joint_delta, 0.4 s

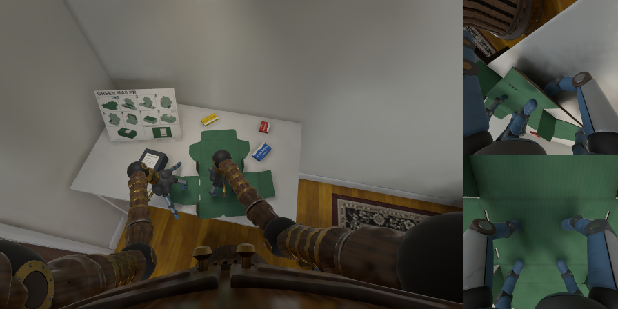R joints -44 13 21 60 -5 -72 -21, 534 14 21, 0 0 -100, 69 72 1, 113, tips 0 -66 179, 69 -1 179, 0 67 179, -69 -1 179. L joints 16 4 1 68 26 -81 -112, 513 240 29, 1 -46 -89, -2 89 -46, 28, tips 0 24 163, 146 0 157, 0 -24 163, -143 0 160. Torso joints 714. Base. Camera 95 -3 1141, 48 -3 -88, -6 -100 0

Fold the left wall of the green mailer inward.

R507510502464493523497505t500498499i498501499m500499499r502501500 L481483488551552462534499t500500499i501500500m500501500r496500497 T498 B500500500
